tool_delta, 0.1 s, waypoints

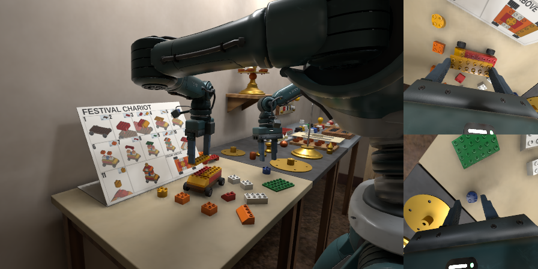R 269 280 919, 6 98 -17, -93 0 -37, 45. L -2 232 763, 0 100 -1, 47 1 88, 88. Base. Camera 346, 1 21 98, 100 -3 0

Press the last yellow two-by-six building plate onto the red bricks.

R500500500500500500500 L499526520499501501490 B500500500
